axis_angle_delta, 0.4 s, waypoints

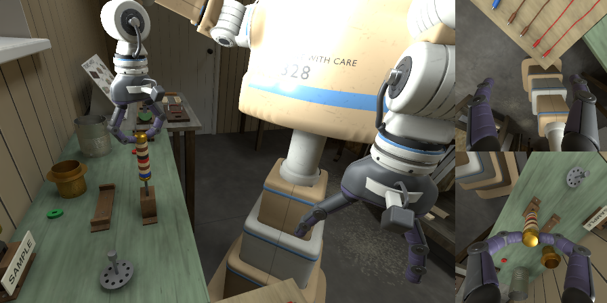R 342 -331 216, 0 1 -100, 97 -23 0, 21, tips 0 -20 130, 0 18 130. L 392 117 189, 0 0 -100, 0 -100 0, 126, tips 0 75 146, 0 -74 147. Base. Camera 674 32 454, -80 -35 -48, -44 89 8

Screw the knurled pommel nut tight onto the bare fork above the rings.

right position: 0.0 0.0 0.0; rotation: -0.23 -0.33 0.91 1.0; gripper: 2.2; thumb: 0.0 -0.2 0.0; index: 0.0 0.1 0.0
left position: 0.0 0.0 0.0; rotation: -0.96 0.24 0.12 0.1
